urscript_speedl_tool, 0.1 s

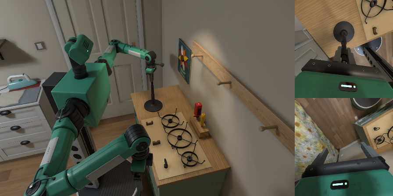R -62 722 445, 0 100 -1, 15 1 99, 110. L -16 909 1409, 0 100 0, -39 0 -92, 18. Base. Camera 1195, -4 62 79, 100 6 0

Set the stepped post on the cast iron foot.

speedl(in_tool([0.000, 0.000, 0.000, 0.00, 0.00, 0.00]), a=5) # right
rq_move(0) # right
speedl(in_tool([0.000, 0.000, 0.000, 0.00, 0.00, 0.00]), a=5) # left
rq_move(191) # left
set_base([0.000, 0.000, 0.00])
